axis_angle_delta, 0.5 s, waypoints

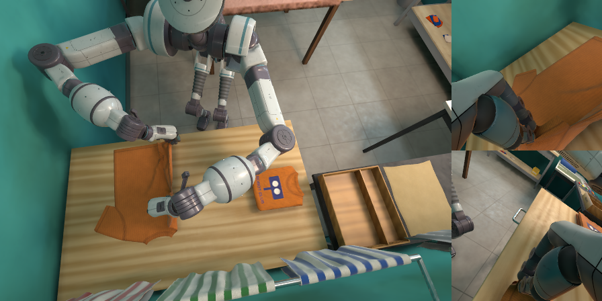R 563 -44 851, 0 -1 -100, -40 92 -1, 0, tips 21 48 154, 30 64 155, 7 61 154. L 878 66 930, 0 0 -100, -40 92 0, 0, tips 20 -49 154, 30 -64 155, 4 -59 154. Base. Camera 885 291 1814, -33 -5 -94, -24 97 3

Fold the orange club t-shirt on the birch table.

right position: -0.7 1.7 -0.4; rotation: 0.97 -0.06 -0.25 0.1; gripper: 0.1; thumb: 0.5 3.7 -1.7; index: -0.2 -2.6 -1.2; middle: -0.1 -1.1 -0.6
left position: -0.6 4.5 0.3; rotation: 0.69 0.68 -0.25 0.2; thumb: 0.6 -3.8 -1.7; index: -0.2 2.5 -1.2; middle: 0.3 1.0 -0.6
base: 0.0 0.0 0.0
